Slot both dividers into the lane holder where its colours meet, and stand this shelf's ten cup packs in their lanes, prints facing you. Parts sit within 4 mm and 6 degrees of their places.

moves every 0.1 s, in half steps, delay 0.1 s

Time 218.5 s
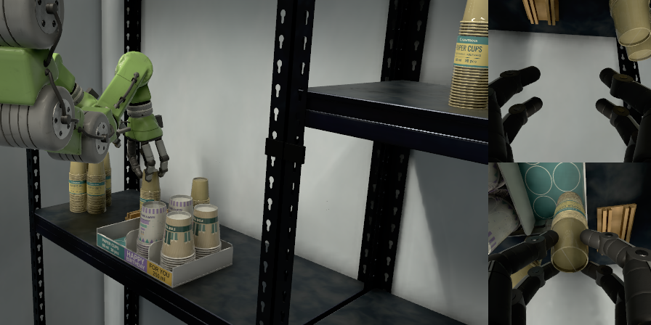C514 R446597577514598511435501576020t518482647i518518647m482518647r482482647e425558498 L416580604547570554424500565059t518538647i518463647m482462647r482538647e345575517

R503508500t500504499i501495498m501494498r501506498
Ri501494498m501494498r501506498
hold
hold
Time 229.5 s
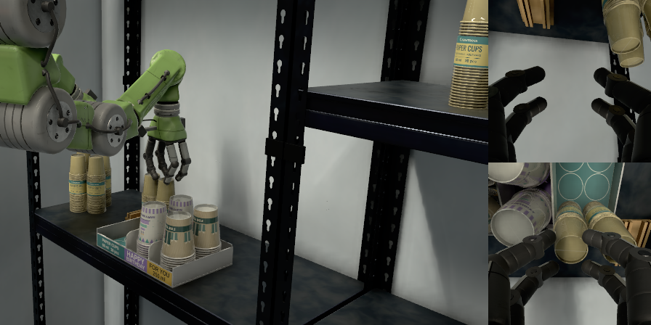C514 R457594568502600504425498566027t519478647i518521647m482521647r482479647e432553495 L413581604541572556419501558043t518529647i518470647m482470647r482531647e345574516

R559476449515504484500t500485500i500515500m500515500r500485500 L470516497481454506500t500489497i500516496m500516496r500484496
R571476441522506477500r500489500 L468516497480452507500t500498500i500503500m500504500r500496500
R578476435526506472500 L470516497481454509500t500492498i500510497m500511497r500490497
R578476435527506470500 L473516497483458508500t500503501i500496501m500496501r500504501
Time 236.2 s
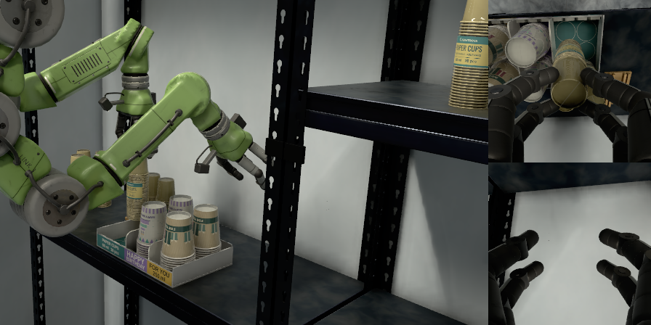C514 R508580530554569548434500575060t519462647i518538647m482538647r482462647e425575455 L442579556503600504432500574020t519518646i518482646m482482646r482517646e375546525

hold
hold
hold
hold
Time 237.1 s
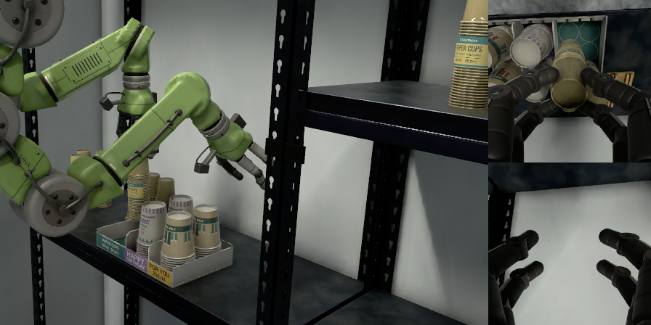C514 R508580530554569548434500575060t519462647i518538647m482538647r482462647e425575455 L443579555504600503432500574020t519518646i518482646m482482646r482517646e375546525

L505514506500502500500
L511530512e508514506
L512540513499502499500e504514504
Re501500501 L509546510e503520506
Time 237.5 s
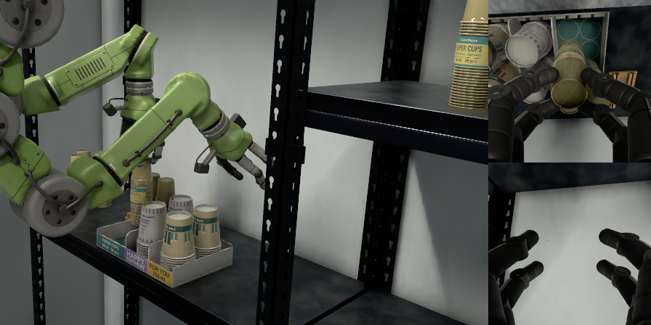C514 R508580530554569548434500575060t519462647i518538647m482538647r482462647e425575455 L444583557503600503433500574020t519518646i518482646m482482646r482517646e376548526

Re501498501 L508548506e503526503
L507546505
L504538504
L505528506
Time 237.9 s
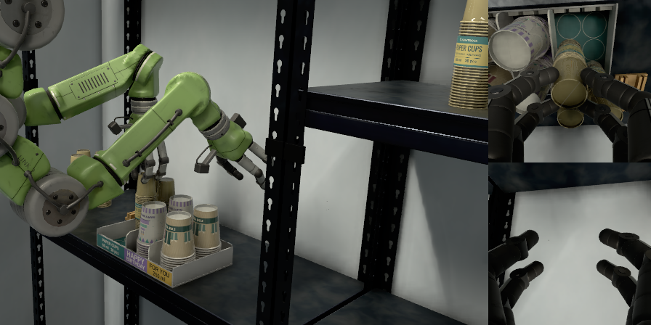C514 R508580530554569548434500575060t519462647i518538647m482538647r482462647e425575455 L446593558504600502433501575020t519518646i518482646m482482646r482517646e377552527

L504522504
L503516503
L500508503
L499502501
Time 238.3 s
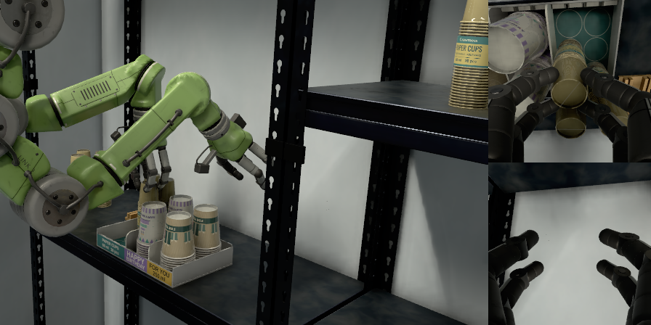C514 R508580530554569548434500575060t519462647i518538647m482538647r482462647e425575455 L448598559504600502433501575020t519518646i518482646m482482646r482517646e377555527

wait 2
Lt500498499i500503499m500503499r500498499
Lt500501500i500501500m500501500r500499500
Li500499500m500499500r500501500
Lt500502500i500498500m500498500r500501500
Lt500502500i500497500m500497500r500502500
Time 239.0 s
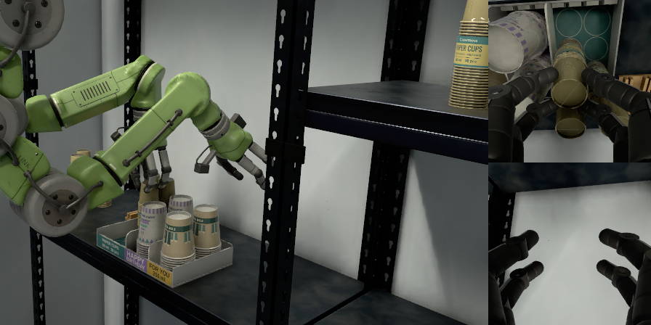C514 R508580530554569548434500575060t519462647i518538647m482538647r482462647e425575455 L448598560504600503433501575022t519519646i518481646m482481646r482518646e377555527

Lt500502500r500502500
Li500498500r500502500
hold
Li500501500r500502500
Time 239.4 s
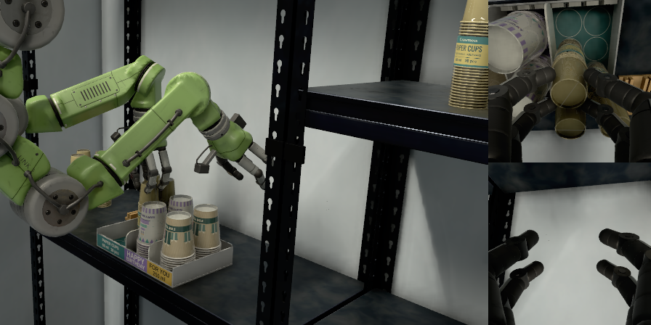C514 R508580530554569548434500575060t519462647i518538647m482538647r482462647e425575455 L448598560504600503433501575027t519522646i518478646m482478646r482521646e377556527

Lt500501500i500501500m500499500
Li500500501
Li500499500r500501500
hold
L497490500
L497474500
L487464509t500501500i500499500m500499500r500501500
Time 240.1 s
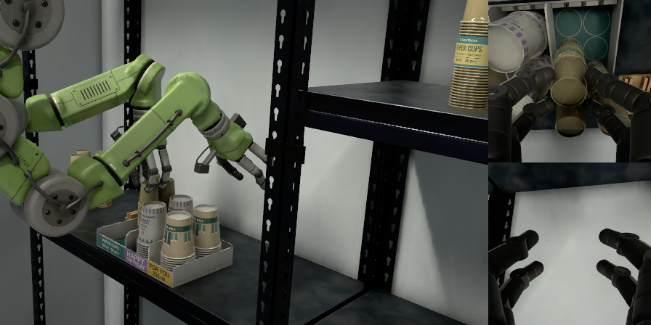C514 R508580530554569548434500575060t519462647i518538647m482538647r482462647e425575455 L448596560504600503433501575028t519522646i518478646m482478646r482522647e377554527

L472466525501496499500
L455468543507488496500
L443470559515478492500
L434476567519470491500
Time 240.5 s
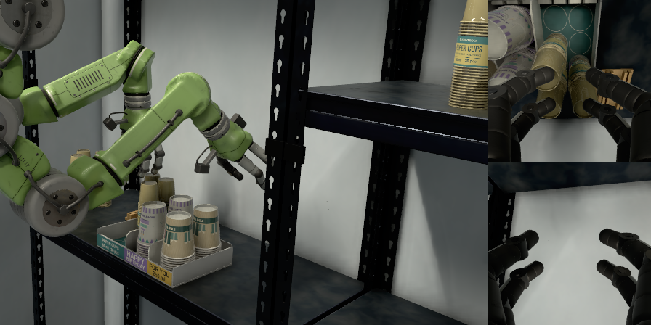C514 R508580530554569548434500575060t519462647i518538647m482538647r482462647e425575455 L441590567506600507429500570030t519523646i518477646m482477646r482523647e374553528

L431482573519468491500
L432488574519468491500
L434494576520470493500
L435498577520470493500
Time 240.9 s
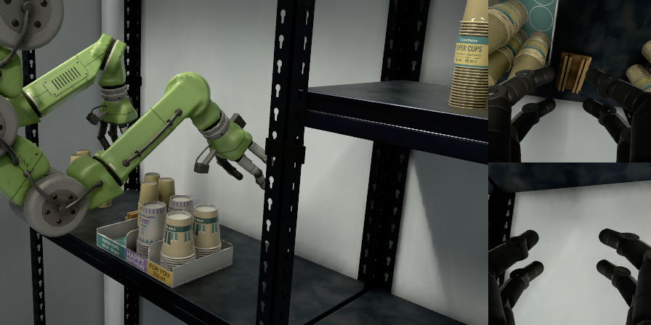C514 R508580530554569548434500575060t519462647i518538647m482538647r482462647e425575455 L427586583510597522414497552030t519523646i518477646m482477646r482523647e365557528

L434502579519470491500e468518497
Re500496500 L435506577519470491500e472520499
L437506576522470491500
L438506575520470493500
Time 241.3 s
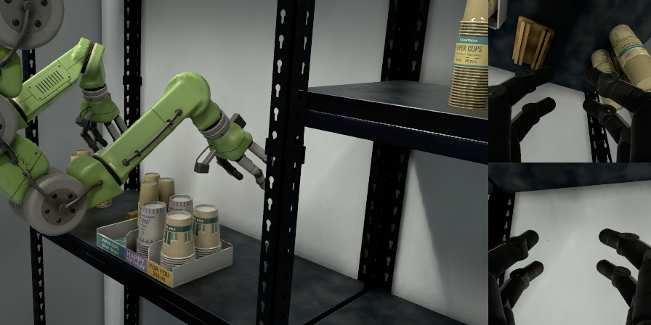C514 R508580530554570548434500575060t519462647i518538647m482538647r482462647e425574455 L411587603510591540404498528030t519523646i518477646m482477646r482523647e357564528

L443506571517474492500
L453506558513480494500
L467504541
L480502523504496499500
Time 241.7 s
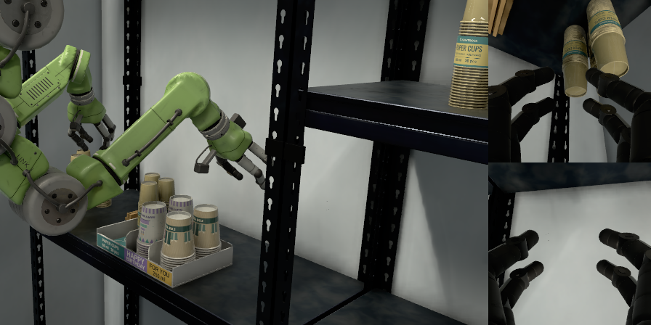C514 R508580530554569548434500575060t519462647i518538647m482538647r482462647e425574455 L402588615507587549401500514030t519523646i518477646m482477646r482523647e355566529

hold
hold
hold
L499498499
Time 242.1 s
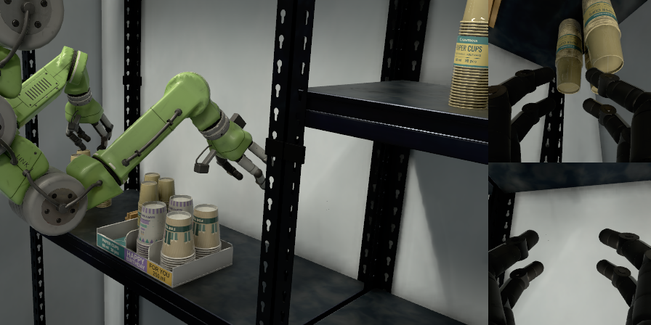C514 R508580530554569548434500575060t519462647i518538647m482538647r482462647e425574455 L400588617507586550401500514030t519523646i518477646m482477646r482523647e354567530

hold
L499500501499500501500i500501500m500501500r500499500
L501502507493498501500m500500501r500499500
L502504514487496501500m500500501r500499500
L503506524480494502500m500499500r500501500
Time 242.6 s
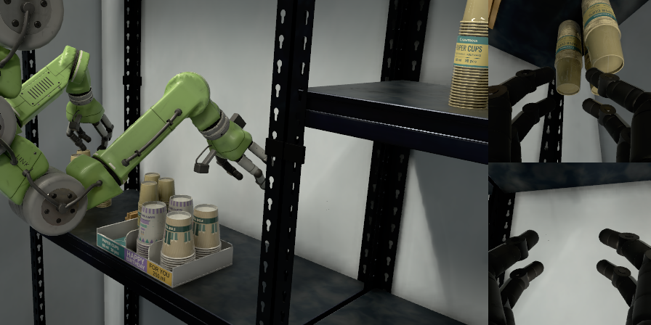C514 R508580530554569548434500575060t519462647i518538647m482538647r482462647e425574455 L400589618506588547401500513029t519523646i518477646m482477647r482522647e355566531

L504508531472492501500m500500499r500501500
L505510536467492503500
L505510536466492501500
L504508537466490501500
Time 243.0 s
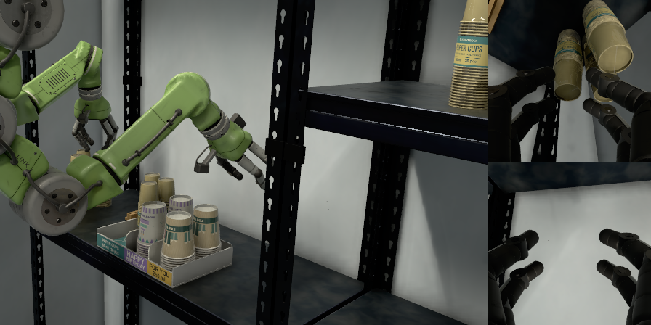C514 R508580530554569548434500575060t519462647i518538647m482538647r482462647e425574455 L402592625502596527400500507029t519523646i518478646m482477646r482523647e361559544

L504510534469492501500
L503514527477494502500
L500520518487496501500
L501522510494498500500
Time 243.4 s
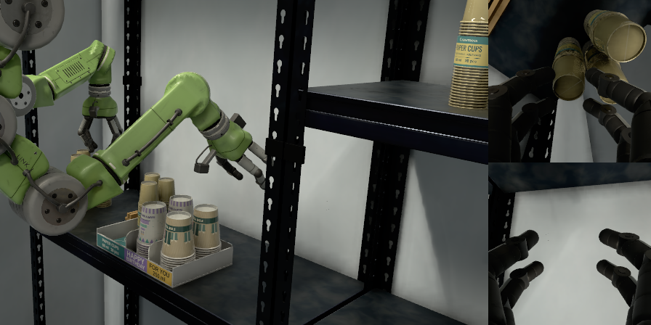C514 R508580530554569548434500575060t519462647i518538647m482538647r482462647e425574455 L402595631500600507400500501029t519523646i518478646m482477646r482523647e367549559

L498522504
L499512499
hold
hold
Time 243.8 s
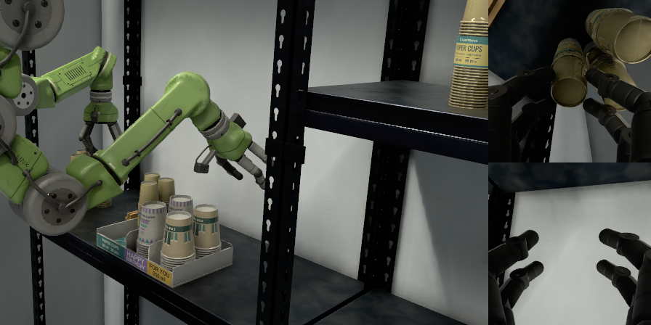C514 R508580530554569548434500575060t519462647i518538647m482538647r482462647e424574455 L403599632500600505400500501029t519523646i518478646m482477646r482523647e367549562

hold
Lt500498500i500502500m500502500r500497500
Lt500496500i500504500m500504500r500495500
Lt500496500i500504500r500495500
Lt500496500i500504500m500504500r500495500
Lt500496500i500501500m500504500r500495500
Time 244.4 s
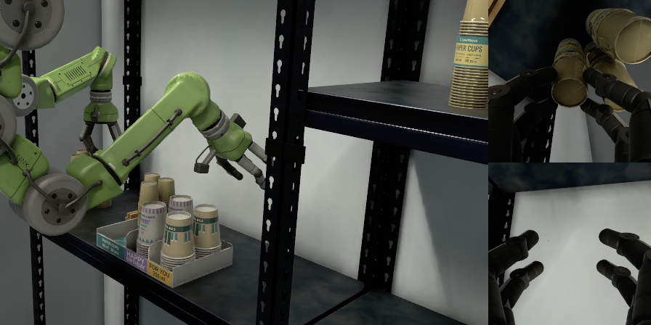C514 R508580530554569548434500575060t519462647i518538647m482538647r482462647e425574455 L403599632500600505400500501023t519520646i518480646m482480646r482519647e367549561

Lt500501500i500499500m500504500r500499500
Lt500498499i500505498m500503499r500496498
L499500499t500495498i500509497m500506497r500493497
Lt500496499i500506498m500503498r500495498
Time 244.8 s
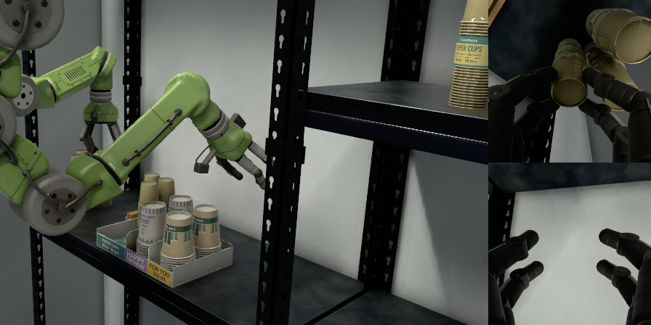C514 R508580530554569548434500575060t519462647i518538647m482538647r482462647e425574455 L403599632500600505400500501023t519519646i518480647m482482647r482518647e367549561

Li500505499m500503499
L499498499
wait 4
L500498497
hold
Li500506498m500504499r500495499
hold
hold
L505488485t500496499
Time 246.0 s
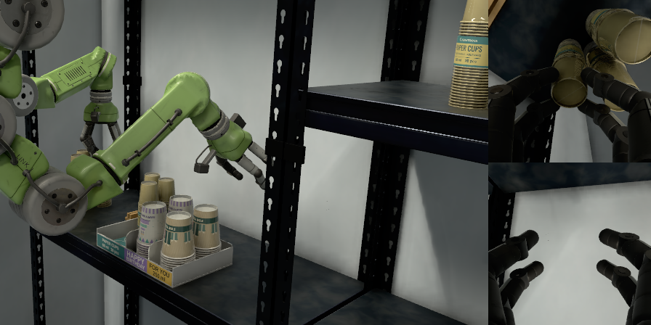C514 R508580530554569548434500575060t519462647i518538647m482538647r482462647e425574455 L403599632500600505400500501021t519518646i518481646m482482646r482517646e367549561

L512478468500502500500r500495498
L524472443500512500500m500505498
L534474421500524500500i500507498
L540472407500532500500
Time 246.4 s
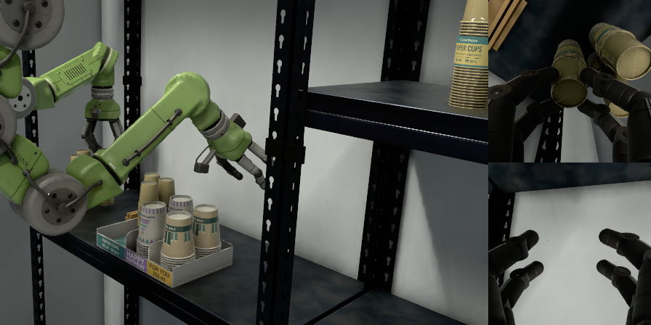C514 R508580530554569548434500575060t519462647i518538647m482538647r482462647e424574455 L406595624500600506400500506020t519518646i518481646m482483646r482516646e367550557

L543472402499536501500
L545472400499538501500
Re500500500 L545472400499536501500e501486448
Re500502500 L543472399497536500500e500482449
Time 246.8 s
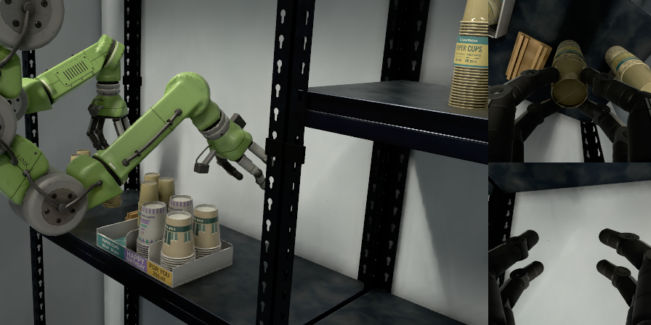C514 R508580530554569548434500575060t519462647i518538647m482538647r482462647e425574455 L416589603502600506405500532020t519518646i518482646m482483646r482517646e368551545

L543472399497538500500
L543474399497538500500
L543474402499536501500
L542474406499534501500
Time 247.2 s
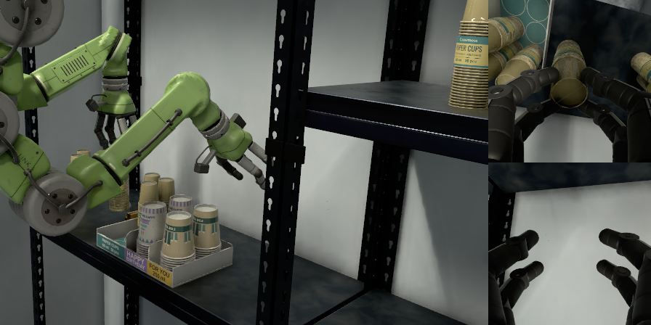C514 R508580530554569548434500575060t519462647i518538647m482538647r482462647e425574455 L425583582503600505417500556020t519518646i518482646m482483646r482517646e367548534

L539476411497532500500
L528480432499522499500
L518486457500510500500
L508494479
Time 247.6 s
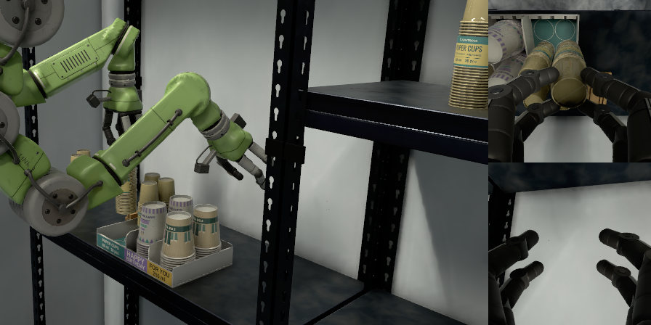C514 R508580530554569548434500575060t519462647i518538647m482538647r482462647e425574455 L433579565503600504430499571020t519518646i518482646m482483646r482517646e369544527

L502498493
L499498499499500499500
hold
Re505510506 L497502500
